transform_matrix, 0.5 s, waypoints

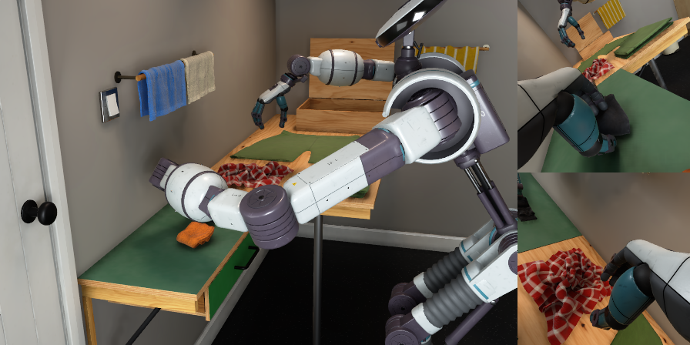R 676 -465 981, -1 0 -100, 91 42 -1, 60, tips 21 17 153, 30 98 154, 6 98 154. L 744 73 816, -5 -33 -94, 16 93 -34, 52, tips 21 -22 153, 30 -94 154, 6 -94 154. Base. Camera 105 1658 1491, 27 -91 -31, -96 -28 -2
right matrix: -0.424 0.906 -0.008 0.676 0.906 0.424 -0.004 -0.465 0.000 -0.009 -1.000 0.981; gripper: 0.060; thumb: 0.021 0.017 0.153; index: 0.030 0.098 0.154; middle: 0.006 0.098 0.154
left matrix: -0.986 0.158 -0.052 0.744 0.166 0.928 -0.334 0.073 -0.005 -0.338 -0.941 0.816; gripper: 0.052; thumb: 0.021 -0.022 0.153; index: 0.030 -0.094 0.154; middle: 0.006 -0.094 0.154
base: 0.000 0.000 0.000

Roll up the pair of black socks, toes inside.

right matrix: -0.424 0.906 -0.008 0.675 0.906 0.424 -0.004 -0.465 0.000 -0.009 -1.000 0.981; index: 0.029 0.098 0.154
left matrix: -0.986 0.162 -0.048 0.744 0.169 0.926 -0.337 0.073 -0.010 -0.340 -0.940 0.814; gripper: 0.045; thumb: 0.021 -0.027 0.153; index: 0.030 -0.090 0.154; middle: 0.006 -0.090 0.154
